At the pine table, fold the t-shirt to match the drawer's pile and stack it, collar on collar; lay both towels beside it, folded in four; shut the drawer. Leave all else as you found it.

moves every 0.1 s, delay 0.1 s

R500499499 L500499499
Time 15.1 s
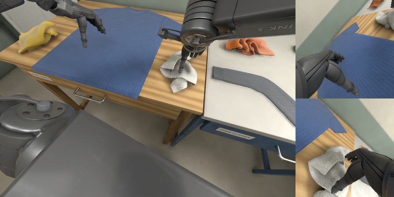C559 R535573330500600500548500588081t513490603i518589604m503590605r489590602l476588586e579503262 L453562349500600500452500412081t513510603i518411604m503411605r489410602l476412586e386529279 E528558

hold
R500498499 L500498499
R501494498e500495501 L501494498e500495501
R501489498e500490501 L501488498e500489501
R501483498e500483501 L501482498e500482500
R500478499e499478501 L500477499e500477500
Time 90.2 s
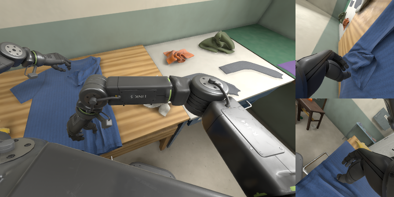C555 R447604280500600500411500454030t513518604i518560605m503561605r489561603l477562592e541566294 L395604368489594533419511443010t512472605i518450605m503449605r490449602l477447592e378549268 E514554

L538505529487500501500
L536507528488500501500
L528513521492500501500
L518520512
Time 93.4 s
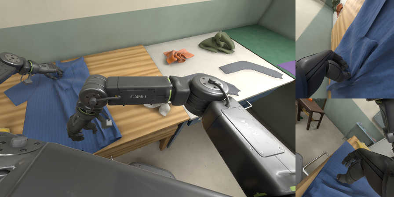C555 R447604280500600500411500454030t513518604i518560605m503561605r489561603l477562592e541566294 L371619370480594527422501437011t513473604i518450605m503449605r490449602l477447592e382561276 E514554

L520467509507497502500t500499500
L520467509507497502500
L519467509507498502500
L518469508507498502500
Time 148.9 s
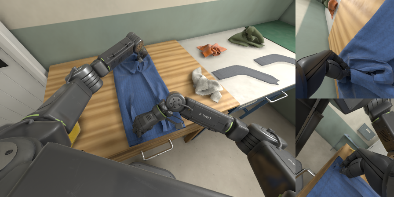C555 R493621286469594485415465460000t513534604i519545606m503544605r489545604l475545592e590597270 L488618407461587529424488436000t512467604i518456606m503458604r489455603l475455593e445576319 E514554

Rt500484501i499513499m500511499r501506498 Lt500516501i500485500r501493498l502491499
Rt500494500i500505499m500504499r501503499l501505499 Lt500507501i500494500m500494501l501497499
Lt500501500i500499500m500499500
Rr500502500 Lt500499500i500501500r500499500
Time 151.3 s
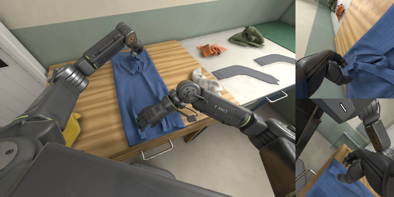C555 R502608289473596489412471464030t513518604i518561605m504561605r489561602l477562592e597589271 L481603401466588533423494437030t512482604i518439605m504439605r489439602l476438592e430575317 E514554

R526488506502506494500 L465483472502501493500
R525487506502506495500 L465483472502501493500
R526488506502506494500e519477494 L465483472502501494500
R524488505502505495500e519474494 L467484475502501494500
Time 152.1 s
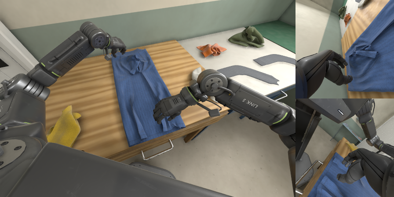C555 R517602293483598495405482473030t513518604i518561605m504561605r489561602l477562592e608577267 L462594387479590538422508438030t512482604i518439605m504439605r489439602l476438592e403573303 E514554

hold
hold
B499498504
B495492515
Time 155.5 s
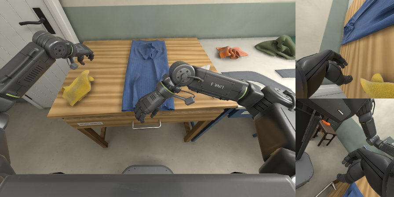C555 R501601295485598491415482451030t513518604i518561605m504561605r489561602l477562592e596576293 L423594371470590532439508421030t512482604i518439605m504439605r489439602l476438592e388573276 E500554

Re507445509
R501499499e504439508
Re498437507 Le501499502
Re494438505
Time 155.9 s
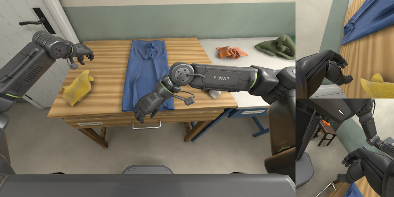C555 R501602295485598491415482451030t513518604i518561605m504561605r489561602l477562592e598561295 L423594371470590532439508421030t512482604i518439605m504439605r489439602l476438592e388573276 E500554

Re490440503
Re484444502
Re481446500
Re478450499
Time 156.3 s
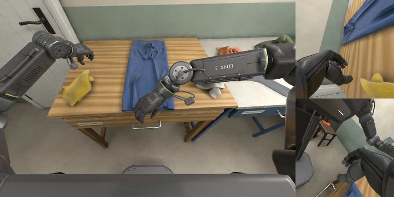C555 R501601295484598491415482451030t513518604i518561605m504561605r489561602l477562592e595541297 L423594371470590532440508421030t512482604i518439605m504439605r489439602l476438592e388573276 E500554

Re476453498
Re474457497
Re472461496
Re471464495
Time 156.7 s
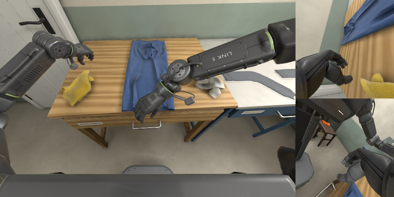C555 R501601295485598491415482451030t513518604i518561605m504561605r489561602l477562592e587525296 L423594371470590532440508421030t512482604i518439605m504439605r489439602l476438592e388573276 E500554

Re469466494
Re467468494
R501500499t500499500m500501500r500501500l500501500e465470493 Lt500501500i500499500r500499500l500499500
R503504500500502501500e478484497 L505500494499500499500
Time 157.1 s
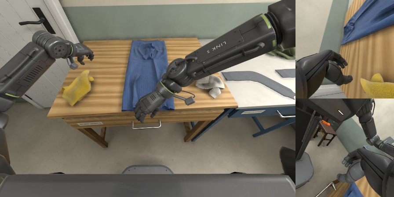C555 R501601295485598491415482451030t513518604i518561605m504561605r489561602l477562592e578513294 L423594371470590532440508421030t512482604i518439605m504439605r489439602l476438592e388573276 E500554

R506511500499504501500e497502503 L512502487498500498500
R509515501498506502500e514517507 L518504481497500497500
R512516501497508503500e523524507 L521505478496500496500
R512514502497509504500 L521505478496500495500
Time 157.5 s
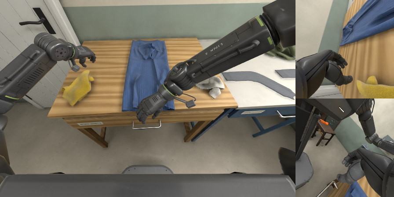C555 R503605295483598491413480455031t513517604i518561605m503561605r489562602l477563592e575511294 L427595368472591530440508421031t512483604i518438605m504439605r489438602l476437592e387573275 E500554

R512512503497511505500 L521504477496500495500
R511509505497512505500 L521505477496500495500
R511507507497514506500 L521505477496500496500
R511505509497515506500 L521505477496501496500
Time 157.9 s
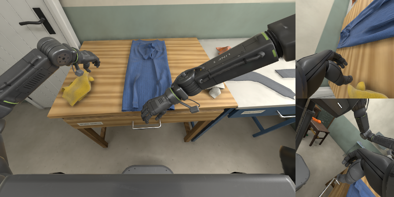C555 R506609297476597490409474467032t513517604i518561605m503561605r489562602l477563592e584518295 L434597360477594526440507420031t512483604i518438605m504439605r489438602l476437592e386574273 E500554

R511503510497516506500 L521505477495501496500
R511501511498517506500 L521505477495500495500
R510500513498518506500 L521505477496500495500
R509499515499518505500 L521505477496500495500
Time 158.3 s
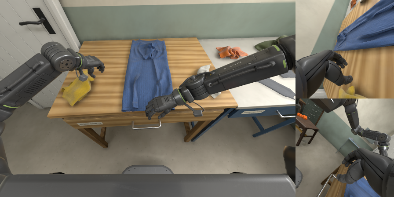C555 R509610300468594492407467485032t513517604i518561605m503561605r489562602l477563592e594525292 L441599353482596521440506420031t512483604i518438605m504439605r489438602l476437592e385575272 E500554

R509499517499519505500 L521505478496500496500
R509498518499519504500 L521505478496500496500
R509498519499520504500 L521505478496500495500
R509497520499520503500 L521505477495500495500
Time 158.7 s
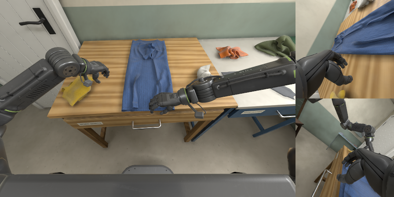C555 R511609307462592498408462506032t513517604i518561605m503561605r489562602l477563592e603532288 L448601346487598517441506420031t512483604i518438605m504439605r489438602l476437592e385576271 E500554

R510498520499521502500 L520505477495500495500
R511498521499521501500 L520505477496501496500
R511499521499521500500 L521505477496501496500
R511499520499521499500 L521505477496500496500e502504501
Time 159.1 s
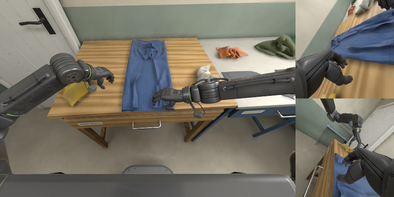C555 R514609314460592506413460528032t513517604i518561605m503561605r489562602l477563592e610539283 L454603338492599512441505420031t512483604i518438605m504439605r489438602l476437592e386578270 E500554

R512500519499520498500 L521505478496500495500e500498502
R513501518498520497500 L520505478496500495500e500498502
R513502516497520495500 L520506478496500495500e502501502
R512503514497519494500 L520506477495500495500
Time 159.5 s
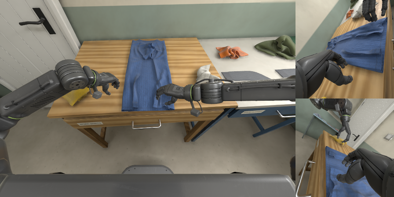C555 R519609321465593513420463548032t513517604i518561605m503561605r489562602l477563592e614545279 L461604331497600508441505419031t512483604i518438605m504439605r489438602l476437592e386578271 E500554

R511504512496518493500 L520506477495500496500
R511505509495518492500 L519508481496500497500
R510505506495517491500 L518510487498500498500
R510505503494516490500 L517512492e507508506
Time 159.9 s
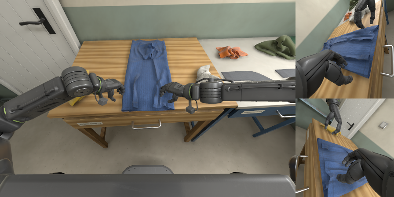C555 R523611325475596514430472566032t513517604i518561605m503561605r489562602l477563592e615547279 L468607324501600503441503419031t512483604i518438605m504439605r489438602l476437592e387580271 E500554

R509505500493515488500 L516514494e506504507
R508506495491514487500 L515514495e507503508
R506506491490513486500e487489515 L515514495
R504505491492510489500 L512511495
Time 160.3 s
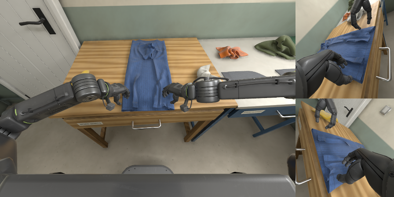C555 R526613325490599508440487579032t513517604i518561605m503561605r489562602l477563592e612545282 L473612322502600503441503419031t512483604i518438605m504439605r489438602l476437592e389582274 E500554

hold
R501501496
L501500499
hold
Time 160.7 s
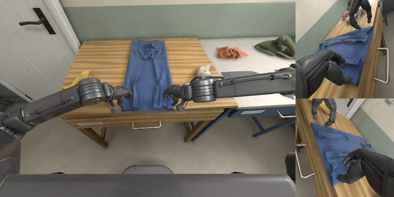C555 R527614323498600503445496583032t513517604i518561605m503561605r489562602l477563592e609543285 L476614321502600503441503419031t512483604i518438605m504439605r489438602l476437592e391584275 E500554

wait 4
R499499499
hold
hold
hold
R500506500 L499506500
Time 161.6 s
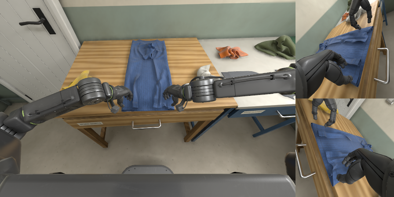C555 R527614323498600503445496583032t513517604i518561605m503561605r489562602l477563592e609543285 L476614322502600503441503419031t512483604i518438605m504439605r489438602l476437592e391584275 E500554

R501513502 L499513502
R501519503 L498519503
R501520503 L499520503
R500517501 L499517502
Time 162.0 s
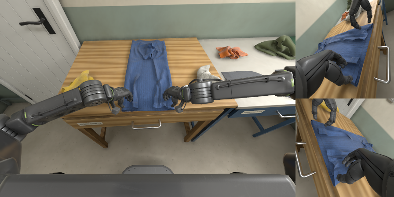C555 R527618324498600503445496583032t513517604i518561605m503561605r489562602l477563592e609545286 L475618322502600503441503419031t512483604i518438605m504439605r489438602l476437592e391585274 E500554

R500513500 L500513501
R500510500 L499510499
R500508499 L500508499
R500505499 L500505499
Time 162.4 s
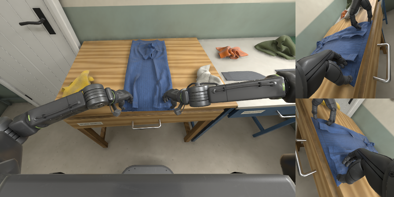C555 R527623324498600503445496583031t513517604i518561605m503561605r489562602l477563592e608549287 L475623323502600503441503419031t512483604i518438605m504439605r489438602l476437592e392587273 E500554

R500503499 L500504499
Ri500501501 Lm499499500
hold
Li500501500
hold
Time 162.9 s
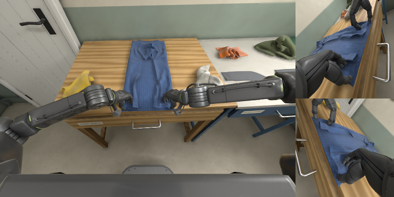C555 R527624325498600503444496583031t513517604i518561605m503561605r489562602l477563592e608550287 L475623323502600503441503419031t512482604i518438605m503439605r489438602l476437592e392588273 E500554

Rt500504500i500495500m500495500r500494500l500495500 Lt500496501i500505500m500505500r500505500l500505500
Ri500494500 L500503500
R499502500i500494500m500495500r500494500l500495500 Li500505500m500505500r500505500l501505500
Rt500504500i500494500m500495500r500494500l500495500 L500503501t500494500i500505500m500505500r500505500l501505500
Rt500504500i500493499m500495500r500494500l500495500 Lt500493499i500505500m500505500r500505500l500505500
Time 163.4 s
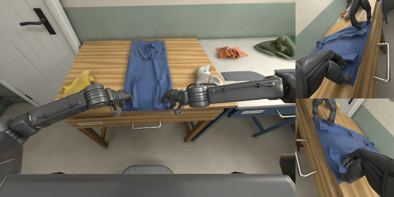C555 R527624325498600504444496583024t513520604i518556606m503557605r489556602l477558592e608550287 L475623323502600502441503419026t512482605i518443605m503443605r489443602l477442592e392588273 E500554

Ri500493499m500495500r500494500l500495500 Lt500498499i500506500m500505500r500505500l500505500
Rt500504500i500493500m500495500r500494500l500494500 Li500506500m500505500r500505500l500505500
Rt500505500i500495500m500495500r500494500l500494500 Li500506500m500505500r500505500l500505500
Ri500494500m500495500r500494500l501494500 Li500507500m500506500r500505500l500505500
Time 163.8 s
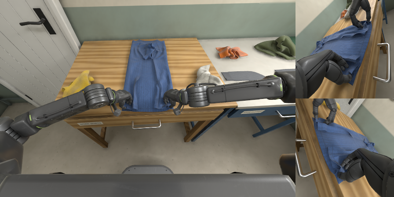C555 R527623325498600504444496583015t513523605i518550606m503551605r489548603l476551592e608550287 L475623324502600502441503419018t512480604i518449606m503449605r489449602l477448592e392588273 E500554

R501503499t500505500i500493499m500495500r500494499l501494500 Li500507499m500506499r500506500l500505500
Rt500506500i500493499m500495500r500494499l500494500 Li500508499m500506499r500506500l500505500
Rt500506500i500493499m500495500r500495500l500494500 Li500507499m501506500r500506500l500505500
Rt499507500i500494499m500494500l500495500 Li500506498r500506500l500506500
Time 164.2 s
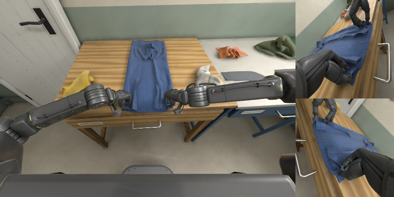C555 R527623325498600504444496583006t513527605i518545606m503546606r489541602l476544592e608550287 L475623324502600503441503419012t512480604i518455606m503455605r489456603l476455592e392588273 E500554

Rt499508499i500494498m500494499 Li500506498m500505500
Rt499505499m500494499 L500503499t501492500m500502499
Rt501517494i498492497m500496498 Lt502479495i499507497m500506497
Rt502529487i497486494m501493496 Lt504468488i498512493m501508495
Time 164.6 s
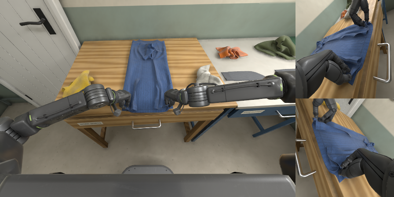C555 R527623325498600503444496583001t513528606i519542605m503542606r489539603l477540592e608549288 L475623324502600503441503419004t512478604i518464603m503459605r489461603l476460592e392588273 E500554

Rt504538479i497480490m501491494 Lt504468485i497514492m501510495
hold
Rm502490495 Lm501507497
R501503500 L501501500m501508496
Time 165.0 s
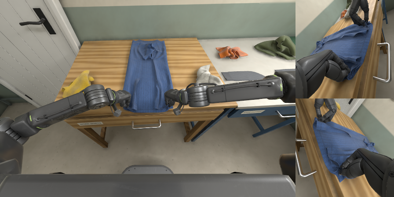C555 R527623325498600503444496583000t513530605i518541605m501542605r489539603l477540592e608549287 L475624324502600503441503419000t511464601i518465603m504463603r489461602l476460592e392588273 E500554

R500502501 Lt506478488
Lt506477488
L500501500
hold
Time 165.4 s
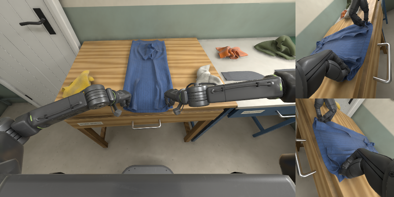C555 R527623325498600503444496583000t513530605i518541605m507542605r489539603l477540592e608549288 L475624324502600503441503419000t511463601i517465603m503464603r489461602l476460592e392588273 E500554

R500500500 L500500500
Lt506477487
hold
R500500499 L500500499
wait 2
R500494504 L500493503
R500487508 L500487508
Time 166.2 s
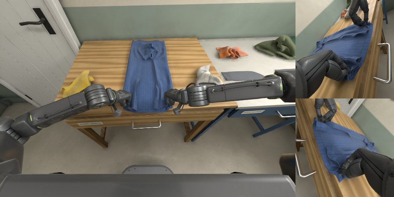C555 R527623325498600503444496583000t513530605i518541605m507542605r489539603l477540592e608549287 L475624324502600503441503419000t511463601i518465603m503463604r489461602l476460592e392588273 E500554

R500482512 L500481512
R500479513 L501479513
R500479513 L501478513
R500479512 L501479512
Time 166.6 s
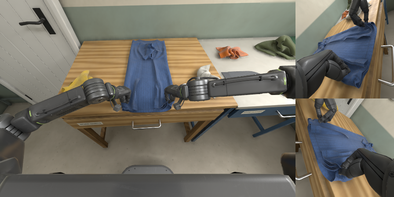C555 R527619328498600503445496583000t513530605i518541605m507543605r489539603l477540592e607546287 L476619327502600503441503419000t511463601i518465603m503463604r489461602l476460592e393586275 E500554

R500485508 L501484509i498511494m501504496r500497500l500499500
Lt504484492i499506497m501502498l501496500
Lt502493496i500502499m500499499r500497500
L500499499t502502500i502498501m500498501
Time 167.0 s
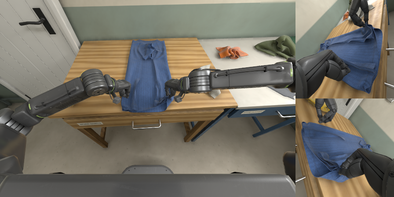C555 R527613331498600503445496583000t513530605i518541605m507543605r489539603l477540592e607542287 L476613330502600503441503419000t510462601i517464603m502462604r489460602l477459592e394584278 E500554

Lt501506501i503496501m500498501l500499500
hold
Lt500505501
hold
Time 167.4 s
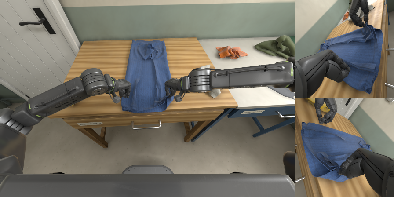C555 R527613331498600503445496583000t513530605i518541605m507543605r489539603l477540592e607542287 L476613330502600503441503419000t510466601i519462604m503459605r489458602l477456592e394584278 E500554

hold
L499501496t501502501i501494502m500498500r500498500l499498500
L499503493t501509502i502486504m500489502r500493500l499493501
L498504490t501517502i502476503m500479501r499478501l498482501
L498505490t501517501i500476502m500478500r500482500l500480500
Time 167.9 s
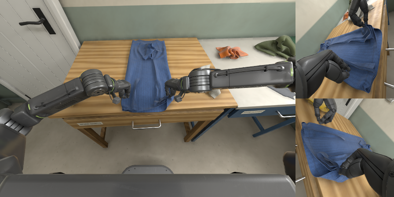C555 R527613331498600503445496583000t513530605i518541605m507543605r489539603l477540592e607542287 L476614330502600503441503419001t510471603i519458605m503456606r489456602l476454592e394584278 E500554

L498505489i500483499r500484499l501487499
L498505489i498491498l501492499
L498505489t501502500l501496499
L498506490i499499499
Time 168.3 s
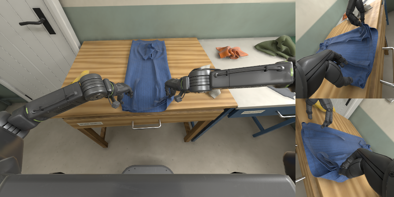C555 R527613331498600503445496583000t513530605i518541605m507543605r489539603l477540592e607542287 L475615326502600503441503419040t511487604i520435606m503434606r489435602l476435592e392585276 E500554

L499513493t501500501i499500500m501500500
L499519495
L500519498
L500514499
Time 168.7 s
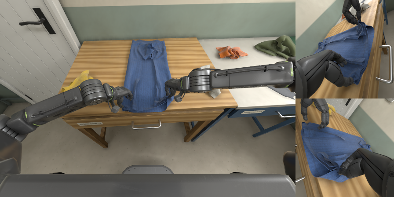C555 R527613331498600503445496583000t513530605i518541605m507543605r489539603l477540592e607542287 L474619324502600503441503419041t512488604i518434606m503434606r489434602l477432591e392586273 E500554

L500510499
L500507499
L500505499
hold
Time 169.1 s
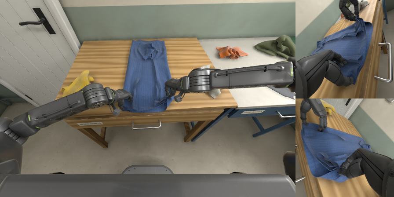C555 R527613331498600503445496583000t513530605i518541605m507543605r489539603l477540592e607542287 L474623324502600503441503419041t512488605i518434606m504434606r489434602l477432591e392588272 E500554

L500503499
Li500500499
Lm500501499
hold
Lt501499500
Lt501497500i500503500m500503500r500503500l500504500
Lt501495500i500504501m500504501r500505500l500506500
Li500504500l500506500
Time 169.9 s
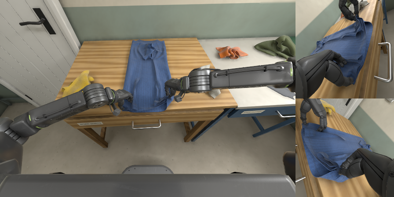C555 R527613332498600503445496583000t513530605i518541605m507543605r489539603l477540592e607542287 L474624324502600503441503419040t512487604i518434605m504435605r489434602l477433591e392588273 E500554

Li500505500m500505500r500505500l500506500
Lt500495500i500506500m500506500r500505500l500506500
Lr500505500l500505500
Lt500495500i500505500m500506500r500505500l500505500
